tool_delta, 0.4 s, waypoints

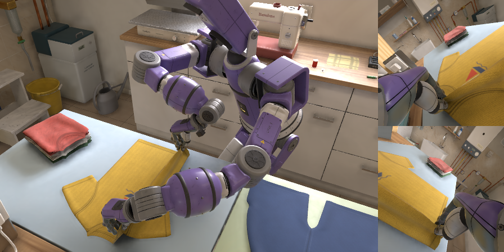R -34 793 901, -5 100 3, -90 -6 43, 0, tips 16 36 125, 21 49 125, 8 48 125, -12 47 122. L -199 793 561, -10 99 5, 89 11 -43, 0, tips 16 -36 125, 21 -50 126, 7 -50 126, -12 -47 122. Base. Camera 850, 0 61 79, 100 0 0

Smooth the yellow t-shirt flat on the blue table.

R500507489498500500500t505538480i497477488m497490494r500501500 L499493490503500500500t504459478i497525487m498512493r500499500 B500500500
